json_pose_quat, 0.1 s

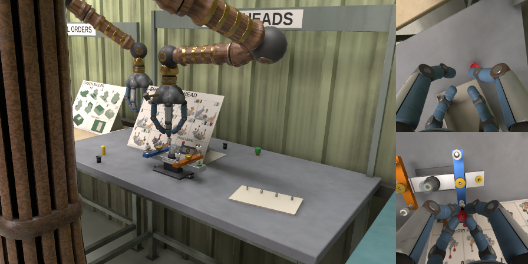R 474 -4 142, 0 0 -100, 77 64 0, 18, tips 0 -18 178, 19 1 177, 0 20 177, -19 0 177. L 686 396 139, 0 0 -100, 93 36 0, 42, tips 0 31 179, 31 0 178, 0 -30 179, -30 0 179. Base. Camera -524 -940 507, 76 60 -26, 63 -78 3
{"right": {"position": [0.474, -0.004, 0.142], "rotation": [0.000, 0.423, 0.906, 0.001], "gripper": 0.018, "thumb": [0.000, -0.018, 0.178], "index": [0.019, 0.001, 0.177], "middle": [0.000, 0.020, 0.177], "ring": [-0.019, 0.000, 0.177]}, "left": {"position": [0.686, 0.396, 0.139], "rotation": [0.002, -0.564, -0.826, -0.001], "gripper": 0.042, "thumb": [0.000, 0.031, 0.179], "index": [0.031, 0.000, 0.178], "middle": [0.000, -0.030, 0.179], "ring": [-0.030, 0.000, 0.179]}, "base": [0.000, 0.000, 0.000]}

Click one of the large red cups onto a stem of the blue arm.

{"right": {"position": [0.474, -0.005, 0.135], "gripper": 0.003, "thumb": [0.000, -0.005, 0.171], "index": [0.000, -0.002, 0.166], "middle": [0.000, 0.001, 0.166], "ring": [0.000, 0.000, 0.167]}, "left": {"position": [0.686, 0.397, 0.138], "thumb": [0.000, 0.032, 0.179], "index": [0.031, -0.001, 0.179], "middle": [-0.001, -0.031, 0.179]}}
